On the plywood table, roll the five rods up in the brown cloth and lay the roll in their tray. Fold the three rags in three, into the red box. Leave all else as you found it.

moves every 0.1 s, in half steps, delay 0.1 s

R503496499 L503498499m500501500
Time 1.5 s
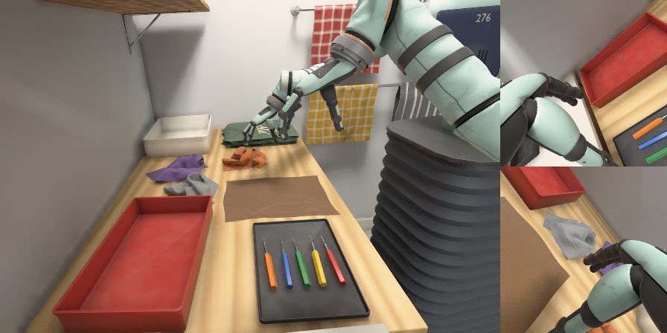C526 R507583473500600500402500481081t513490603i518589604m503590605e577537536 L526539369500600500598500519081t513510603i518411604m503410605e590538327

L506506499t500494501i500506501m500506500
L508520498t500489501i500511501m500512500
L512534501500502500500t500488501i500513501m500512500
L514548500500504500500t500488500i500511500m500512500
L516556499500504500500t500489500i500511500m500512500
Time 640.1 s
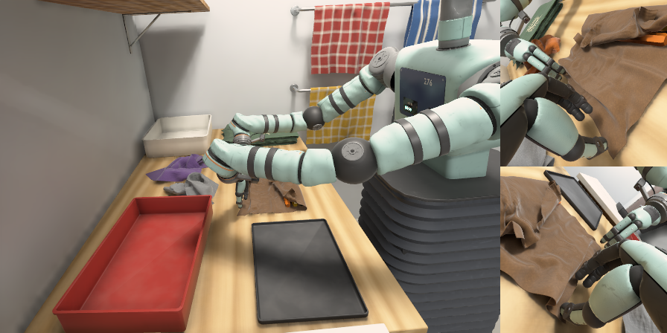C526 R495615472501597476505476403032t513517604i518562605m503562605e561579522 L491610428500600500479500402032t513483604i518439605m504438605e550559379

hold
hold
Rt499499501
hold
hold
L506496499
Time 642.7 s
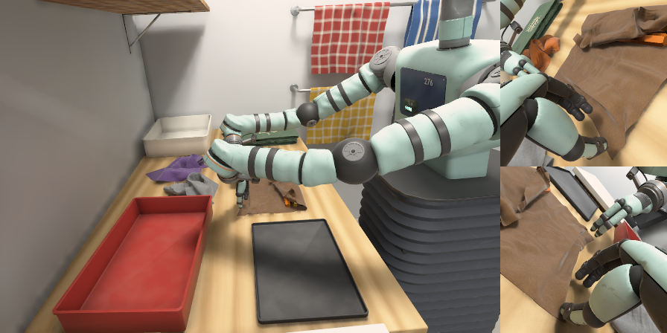C526 R487615472501597476505476403032t513517604i518562605m503562605e554573516 L491610428500600500479500402032t513483604i518439605m504438605e550559379

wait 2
Rt498496501 L504494501
L510484502500498500500
L517476504500494500500
L526468508500488500500
L535464512500486500500
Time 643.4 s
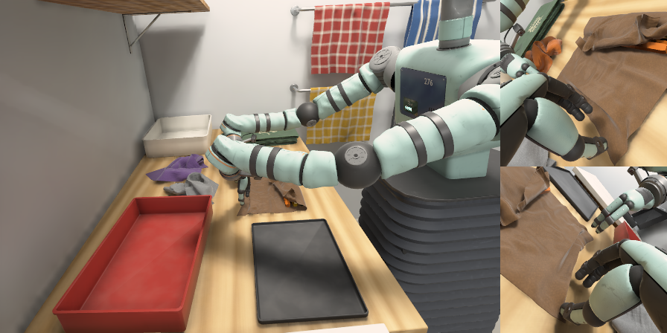C526 R487615472501597476505476403032t513518605i518562605m503562605e554573516 L493607429500600500482500402032t513483604i518439605m504438605e551561375

L546474515500490500500
L551488514501492498500
Rt497496500 L554494513501492498500
L555494512501492498500
L555494512501492498500
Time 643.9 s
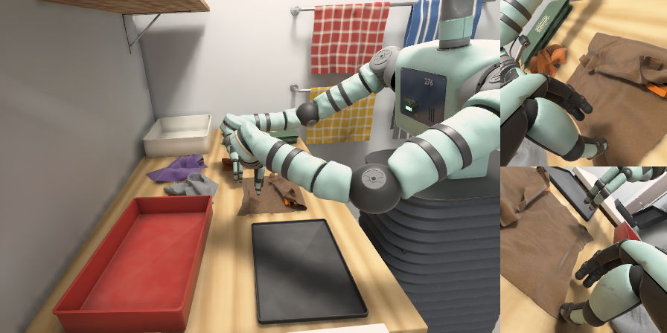C526 R487614472501597476505476403032t513517605i518562605m503562605e554573516 L505602433499600499492499400032t513483604i518439605m504438605e556567364

L554494513501494498500
L554494513501494498500
Rt499496500 L554494513501492498500
L554494513501492498500
L554496513499494497500
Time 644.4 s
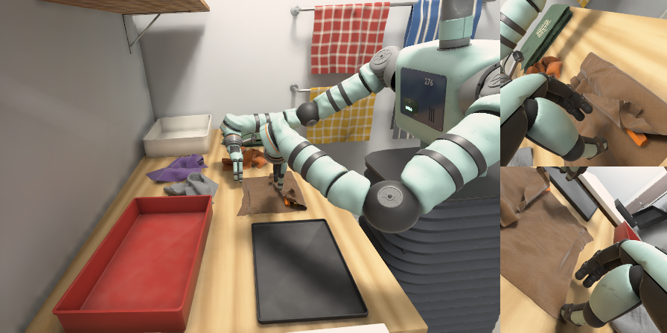C526 R487615472501597476505476403032t512517604i518562605m503562605e554573516 L520601436499600500500500400032t513483604i518439605m504438605e561572357

Rt499496501 L551504511498494499500
R503500499 L546516507500496500500
L535530505
L525540503
Rt500496500 L512536501
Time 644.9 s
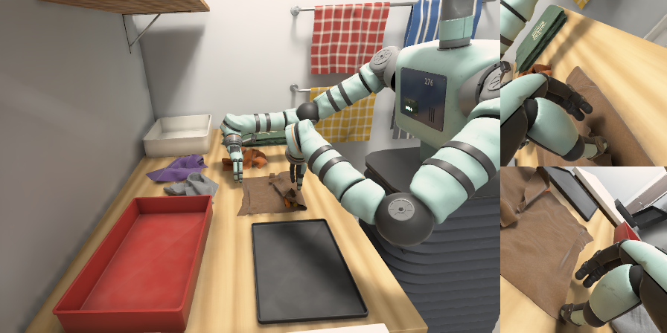C526 R487614472501597476505476403032t512517605i518562605m503562605e554573516 L533605439500600500504500400032t513483604i518439605m504438605e566577354

L503526499
L500512500
hold
Rt500497501
hold
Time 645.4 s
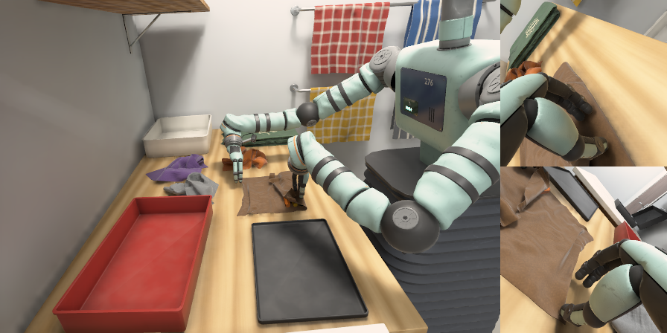C526 R487615472501597476505476403033t512517604i518562605m503562605e554573516 L534611439500600500504500400032t513483604i518439605m504438605e568580354

Rt501497501
L503498499500498500500
hold
hold
L497498501
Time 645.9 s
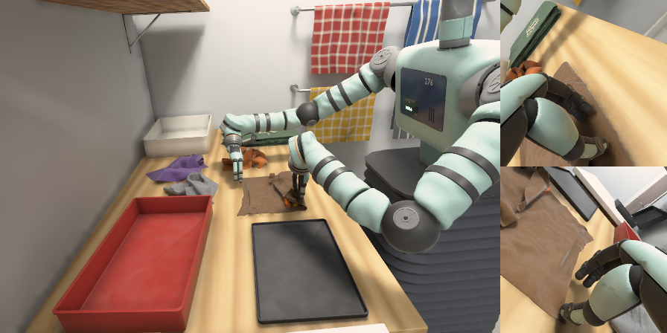C526 R487614472501597476505476403032t512517605i518562605m503562605e554573516 L534611439500600500505500400032t513483604i518439605m504438605e568580354

Rt501496500 L493498500
L490496498
L487498498
L484498499
L484498499
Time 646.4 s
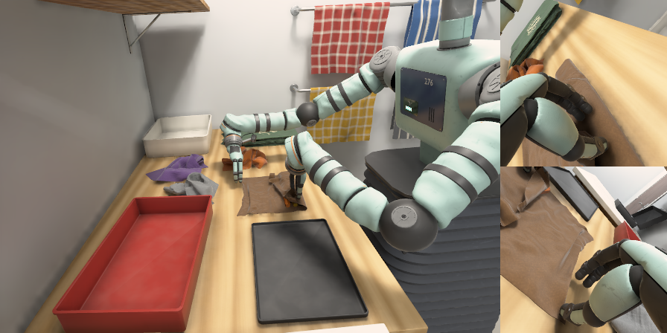C526 R487614472501597476505476403032t512517605i518562605m503562605e554573516 L532611439500600500505500400032t513483604i518439605m504438605e568580355

Rt501497500 L484498499
L484498499
L485498497
L487498498
L484498499
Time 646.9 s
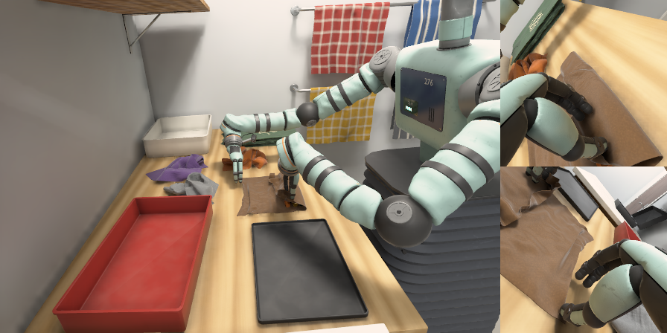C526 R487615472501597476505476403032t513517604i518562605m503562605e554573516 L527611439500600500505500400032t513483604i518439605m504438605e566579356

L484498499
L485500497500498500500
L485500497
L487500498
L487502498
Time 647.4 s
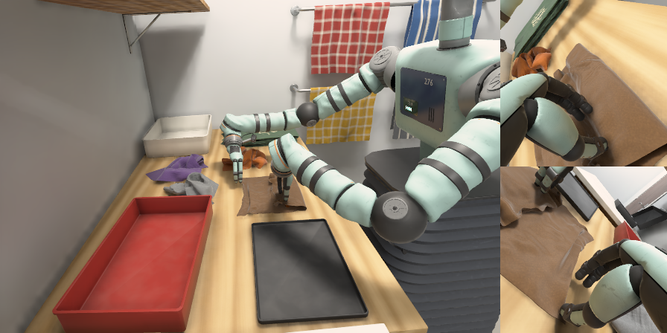C526 R487615472501597476505476403032t512517604i518562605m503562605e554573516 L522612438500600500506500400032t513483604i518439605m504438605e564577358

L485504497i500499500
L485506494
Rt502497501 L486508493
L487510494
L487514494
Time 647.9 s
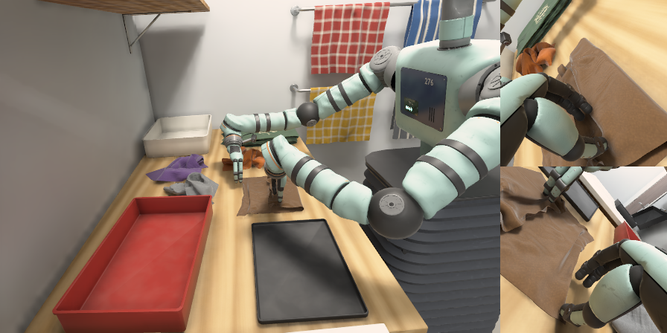C526 R487615472501597476505476403033t513517604i518562605m503562605e554573516 L517612437500600501506501400032t513483604i518439605m504438605e563577359

L487514494
L490504498
L494500498
L497498498
hold
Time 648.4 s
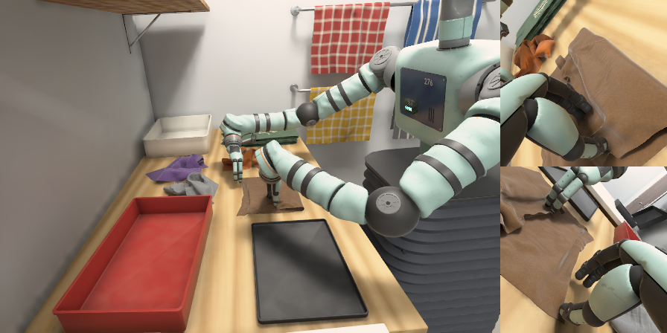C526 R487614472501597476505476403032t513517605i518562605m503562605e554573516 L514615436500600500506500400033t513483604i518438605m504438605e563577361

Rt500498500
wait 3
L501498498
Rt500497501 L500498500
L500498500
hold
hold
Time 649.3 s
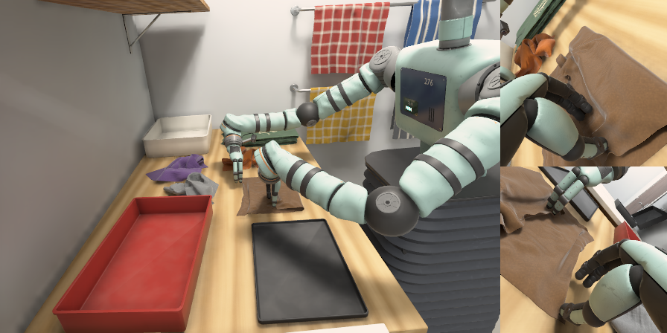C526 R487614472501597476505476403032t513517605i518562605m503562605e554573516 L514615436500600500506500400033t513483604i518438605m504438605e563576361

R504502498500494500500 L500490500
R506502499504488501500 L498480499
R507504497507482500500 L497470498500502500500
R507504497509480501500t500497500 L495466497
R508504498507482500500 L486472493500506500500
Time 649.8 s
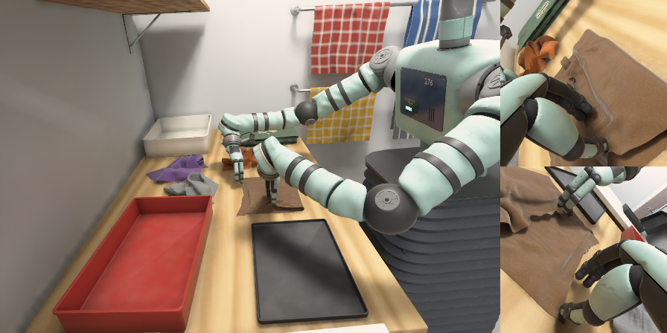C526 R487615472503598479513479403032t513517605i518562605m503562605e551571514 L513612436500600500505500400033t513483604i518438605m504438605e561575360

R507504500504486501500 L475480490500510500500
R504504501504488501500 L470488491500510500500
R506504499504490501500 L466494489500510500500
R506502499503492499500 L466496486500512500500
R506502499502494501500 L467496487499512502500
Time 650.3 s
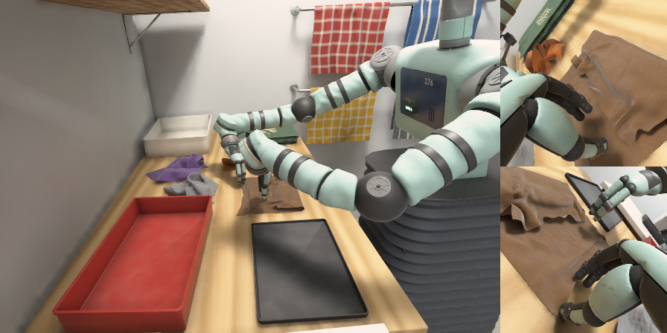C526 R488615472504599486526485405032t513517604i518562605m503562605e548567510 L506607434501600500497500400033t513483604i518438605m504438605e557569363

R506504499503494502500 L466494489501510503500
R504504501504494501500 L467494487500510500500
R506504499504496501500 L467496487499512502500
R506504499504496501500 L466498489499512502500
R506504502506492502500t499497500 L474506492500508500500
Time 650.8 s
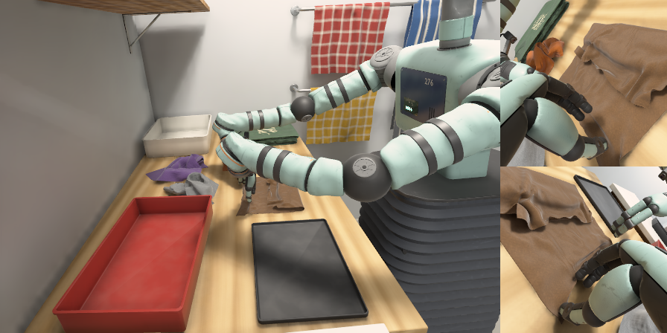C526 R488615472503599490531489406032t513517604i518562605m503562605e548566509 L496607430500600500485500401033t513483604i518438605m504438605e553563371

R507504500508490503500 L481518492499506502500
R507504500508490503500 L492526494
R507504500508490503500t499496501 L501530498
R506504499508492503500 L503526499
R506504499506494502500 L503516499
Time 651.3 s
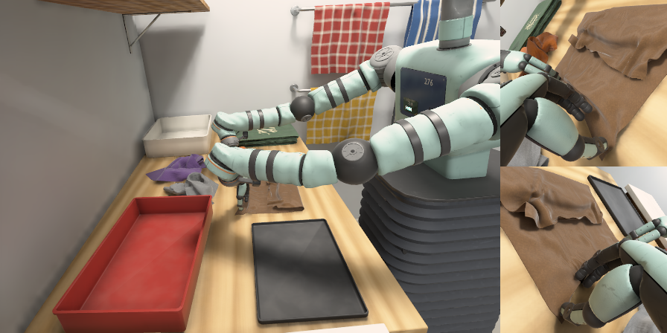C526 R489616472501600497539497408031t513518604i518562605m503562605e547565508 L491613428500600500480500402033t513483604i518438605m504438605e551560380

Rt498496501 L503506499
hold
Rt498496500
Rt498495500
hold
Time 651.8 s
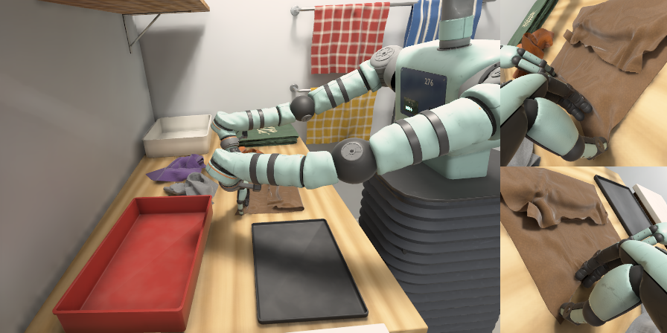C526 R489616472500600500542500409032t513517605i518562605m503562605e547565507 L491616428500600500480500402033t513483604i518438605m504438605e551560381

hold
hold
hold
hold
hold
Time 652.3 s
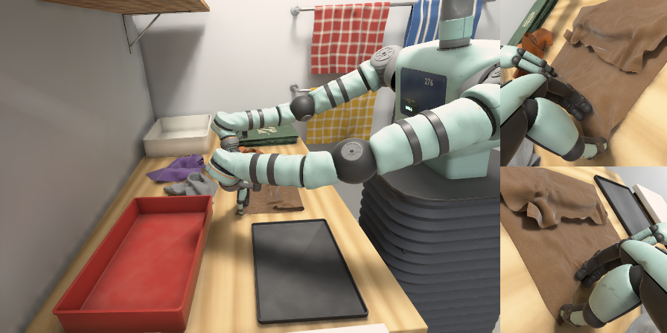C526 R489616472500600500542500409033t512516604i518562605m503562605e547565507 L491616428500600500480500402033t513483604i518438605m504438605e551560381

Rt499497501
hold
hold
Rt499498500
hold
hold
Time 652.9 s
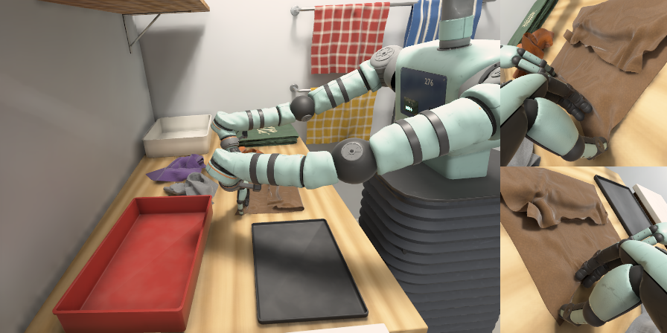C526 R489616472500600500542500409033t512516605i518562605m503562605e547565507 L491616428500600500480500402033t513483604i518438605m504438605e551560381

hold
hold
hold
hold
hold
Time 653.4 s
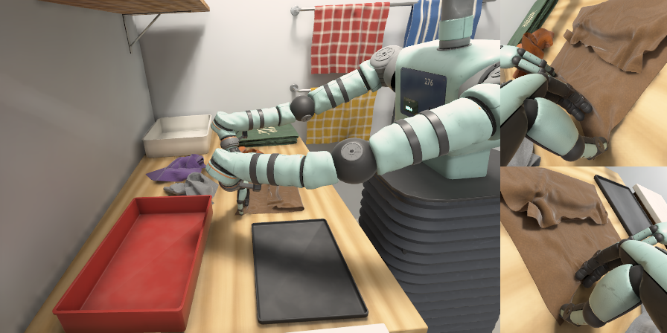C526 R489616472500600500542500409033t512516605i518562605m503562605e547565507 L491616428500600500480500402033t513483604i518438605m504438605e551560381

hold
Rt500498500
hold
hold
hold
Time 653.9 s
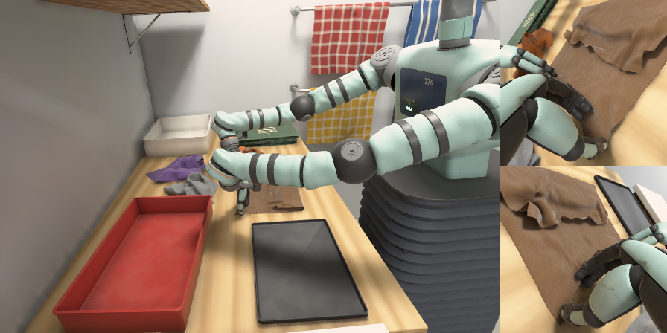C526 R489616472500600500542500409033t513516604i518562605m503562605e547565507 L491616428500600500480500402033t513483604i518438605m504438605e551560381

Rt500499501i500499501
hold
hold
hold
Rt500499500
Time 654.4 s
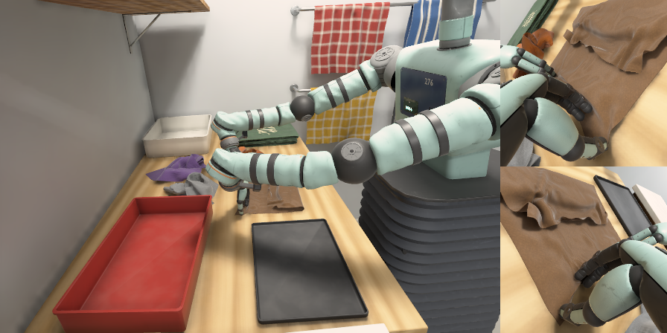C526 R489616472500600500542500409032t513517605i518561606m503562605e547565507 L491616428500600500480500402033t513483604i518438605m504438605e551560381

hold
Ri500500499
hold
hold
hold
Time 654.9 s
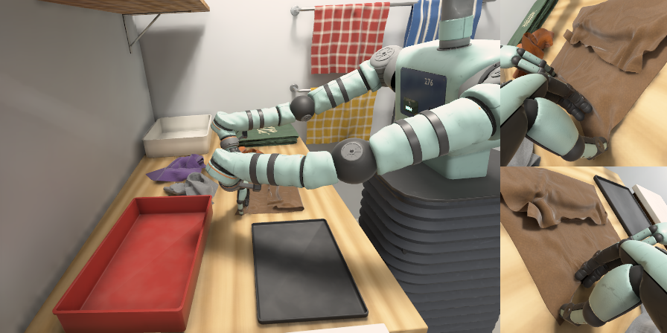C526 R489616472500600500542500409032t513517605i518561605m503562605e547565507 L491616428500600500480500402033t513483604i518438605m504438605e551560381

hold
Rt500499500
hold
hold
R504502501
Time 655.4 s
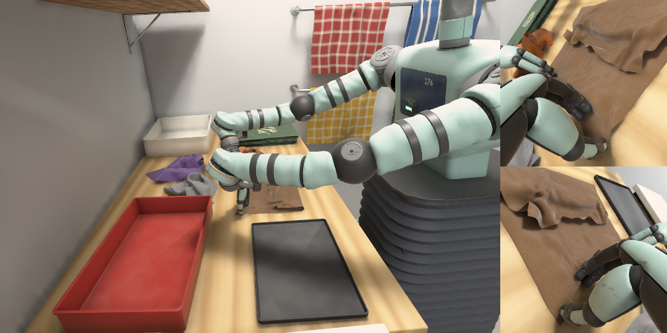C526 R489616472500600500542500409032t513517604i518562605m503562605e547565507 L491616428500600500480500402033t513483604i518438605m504438605e551560381

R506500502
R508498503497498501500 L504496501
R509496501
R509496501500496500500t501500500 L504496501
R512496501500496500500t501500500
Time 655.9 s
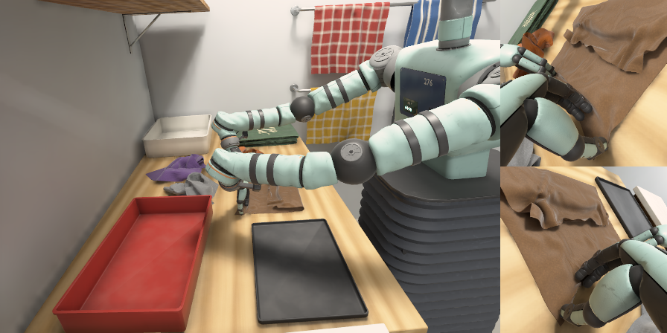C526 R489616472500600499543500410033t512516604i518562605m503562605e547566508 L491616429500600500480500402033t513483604i518438605m504438605e551560381

R511498498500496500500 L507496500
R510500500 L507496500
R507502500
R504504501t501501500 L504496501503500499500
Rt501501500 L504496501
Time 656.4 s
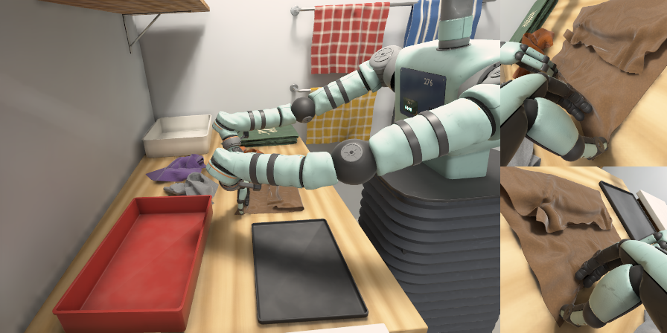C526 R491616472500600500545500411033t512516604i518562605m503562605e548567509 L491616429500600500481500402033t513483604i518438605m504438605e551560381

hold
hold
hold
Rt501502500
Rt502502500 L506496499
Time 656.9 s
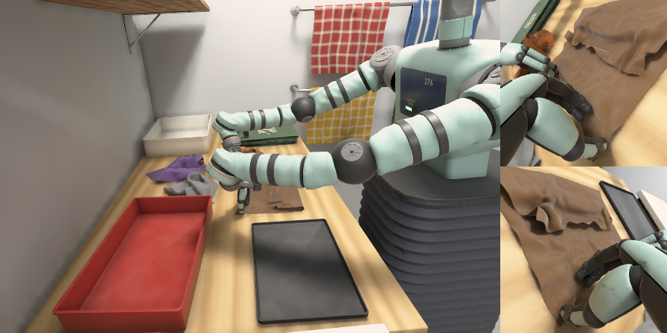C526 R491616472500600500545500411033t512516604i518562605m503562605e548566509 L491616429500600501481501402033t513483604i518438605m504438605e551560381

hold
L504496498
hold
Ri500500501
hold
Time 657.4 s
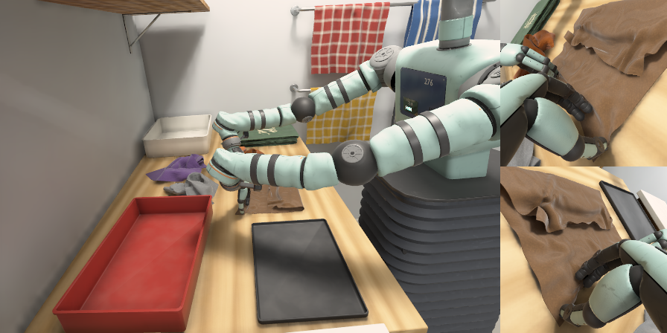C526 R491616472500600500545500411033t512516604i518562605m503562605e548566509 L492616429500600501481501402033t513483604i518438605m504438605e551561380

L504498498
R504502501 L503500499
L503502499
R504500501 L503502499
Rt501501501 L506502499
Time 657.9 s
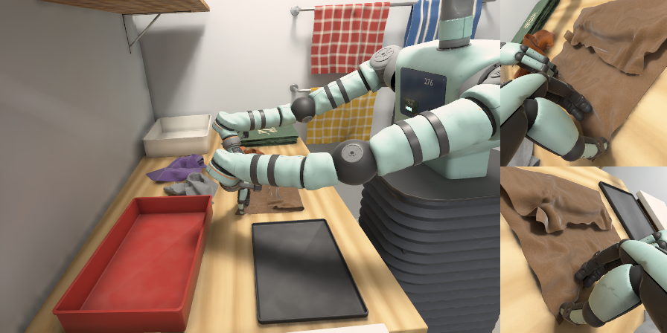C526 R491616472500600500545500411031t513518604i517561606m503562605e548566509 L492616429500600501481501402033t513483604i518438605m504438605e551561381

R503502499 Li500501500
Lt499499500
Ri501501499
Rt500500499
Rt499500499
Ri499500500
Rt499499500
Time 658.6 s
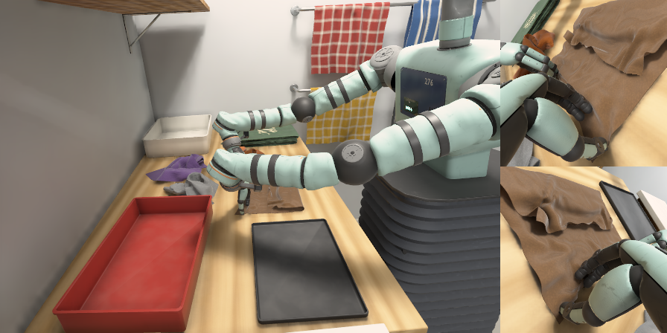C526 R491616472500600500545500411031t514518604i518562605m503562605e548567509 L492616429500600501481501402032t513483604i518439605m504438605e551561381

hold
hold
Rt499502500i500498500m500497500 Lt500497500i500504500m500503500
R504500498t499504500i500496500m500496500 L504502501t500495500i500505500m500505500
R505500496m500496500 L505502503i500505500
R505500496t500504500i500496500m500496500 L505502503t500496500i500506500m500505500
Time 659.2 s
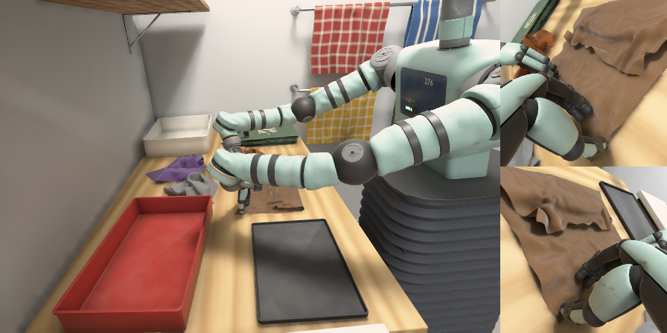C526 R491616472500600500545500411029t513518604i517560605m503559605e548567509 L492616429500600501481501402028t513482604i518441605m504441605e551561381

R505502493t500504500i500496500m500496500 L505502503t500496500i500506500m500505500
R505500493t500504500i500496500m500496500 Lt500496500i500506500m500505500
R505500496t500504500i500496500m500496500 L504502501t500496500i500506500m500505500
R505500496t500504500i500496500m500496500 L506502502t500496500i500506500m500505500
R505500493t500504500i500495500m500496500 L506502502t500496500i500507499m500505500
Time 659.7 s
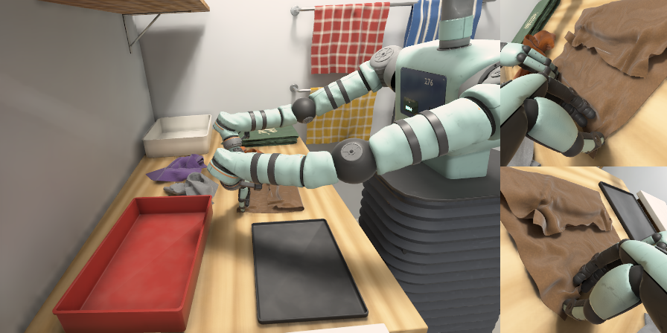C526 R492616471500600500545500411019t512523604i517554605m503553605e548567509 L492616431500600501480501402016t513476604i518448606m504448605e551561382

R505502493t500504500i500495500m500495500 L504502501t500495500i500507499m500505500
R506500495t500505500i500495500m500495500 L504502501t500495500i500507500m500505500
R506500495t500505500i500495500m500495500 L506502502t500495500i500506500m500505500
Rt500505500i500495500m500495500 L505502503t500494500i500506499m500505500
Rt500505500i500494500m500495500 Lt500494500i500506498m500506500
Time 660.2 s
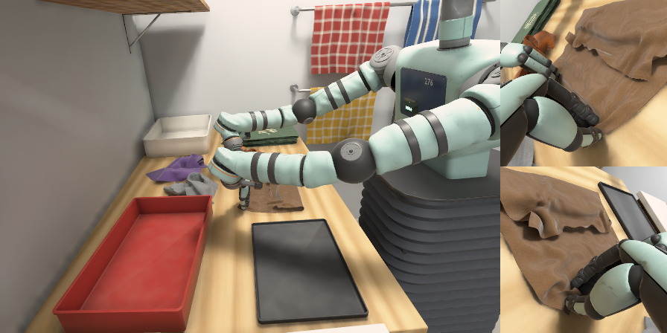C526 R492616470500600500545500411007t512528605i517548606m503547605e549568509 L492616432500600501480501402003t513471605i518456606m504455606e551561382

R503502499t500505500i500494499m500495500 Lt500493500m500506500
Rt500505500i500493498m500495500 Lt500494499i499503499m500502499
R503500499t500506500m500495500 Lt501483494i498510496m500505497
Rt501508498m501498499 Lt503473488i497516492m501509495
Rt502519493i498487495m501494497 Lt504469484i496519489m501510494
